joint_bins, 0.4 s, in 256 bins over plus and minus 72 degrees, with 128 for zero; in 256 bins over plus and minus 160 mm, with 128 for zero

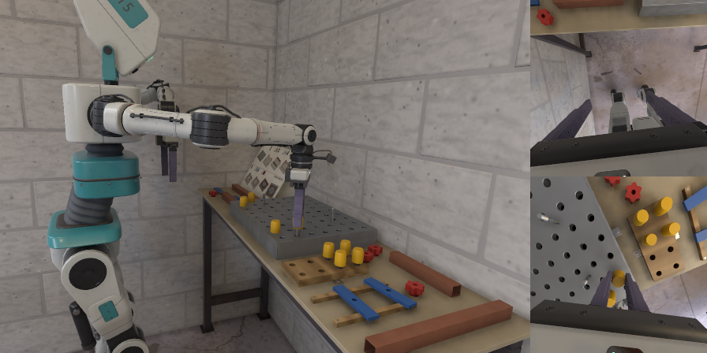R joints 86 57 -90 72 -91 86 -125, 530 -434 100, 0 0 -100, -64 -77 0, 29. L joints 113 32 -105 137 101 -74 101, 269 100 157, 0 0 -100, 0 -100 0, 128. Torso joints 389. Base. Camera -25 -1230 424, 47 86 -19, 88 -47 3

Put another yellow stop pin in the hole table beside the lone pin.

126 128 128 128 128 126 128 1 128 128 128 128 128 128 128 255 128 128 128 128
